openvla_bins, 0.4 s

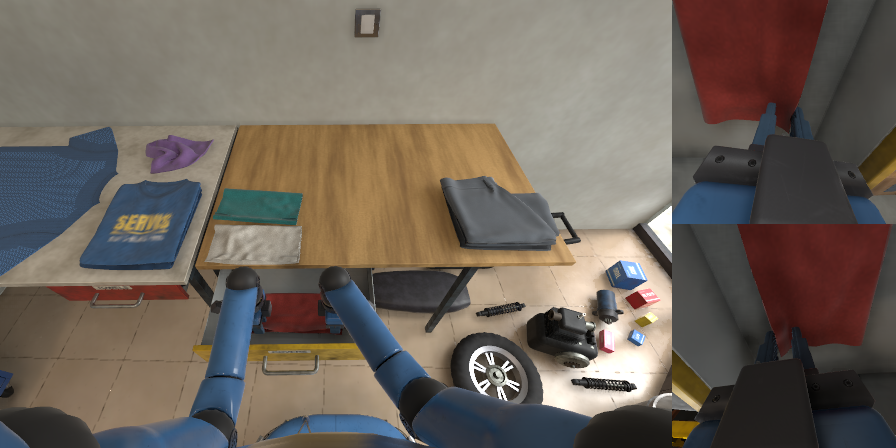R -2 295 885, 0 70 71, 0 -71 70, 24. L -223 296 885, 0 70 71, -1 71 -70, 24. Base. Head 0 52. Camera 1577, 0 -62 -78

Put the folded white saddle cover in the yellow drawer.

128 133 124 111 128 128 64 128 133 124 111 128 128 66 128 128 128 128 128
